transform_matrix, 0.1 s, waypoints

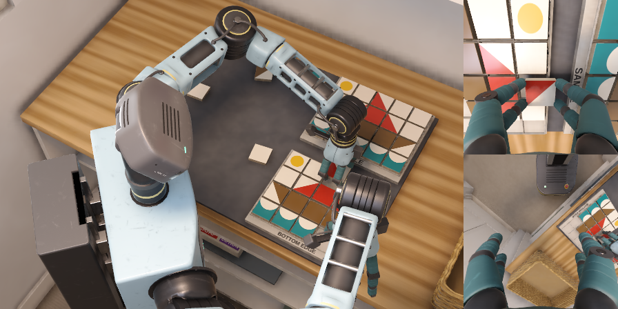R 372 -175 335, 0 0 -100, 0 100 0, 112, tips 19 -66 131, 19 66 131, -19 66 131, -19 -66 131. L 494 174 53, 0 0 -100, 71 70 1, 41, tips 18 28 131, 19 -29 131, -19 -29 131, -19 29 131. Base. Camera 76 -668 1509, 10 54 -83, 97 -24 -4
right matrix: -1.000 0.000 -0.002 0.372 0.000 1.000 0.001 -0.175 0.002 0.001 -1.000 0.335; gripper: 0.112; thumb: 0.019 -0.066 0.131; index: 0.019 0.066 0.131; middle: -0.019 0.066 0.131; ring: -0.019 -0.066 0.131
left matrix: -0.700 0.714 0.003 0.494 0.714 0.700 0.004 0.174 0.000 0.005 -1.000 0.053; gripper: 0.041; thumb: 0.018 0.028 0.131; index: 0.019 -0.029 0.131; middle: -0.019 -0.029 0.131; ring: -0.019 0.029 0.131
base: 0.000 0.000 0.000

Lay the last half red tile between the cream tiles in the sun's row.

right matrix: -1.000 0.000 -0.001 0.372 0.000 1.000 0.001 -0.175 0.001 0.001 -1.000 0.335
left matrix: -0.700 0.714 0.003 0.493 0.714 0.700 0.004 0.173 0.000 0.005 -1.000 0.043; gripper: 0.027; thumb: 0.018 0.015 0.128; index: 0.019 -0.009 0.126; middle: -0.019 -0.009 0.125; ring: -0.019 0.009 0.125
base: 0.000 0.001 0.000
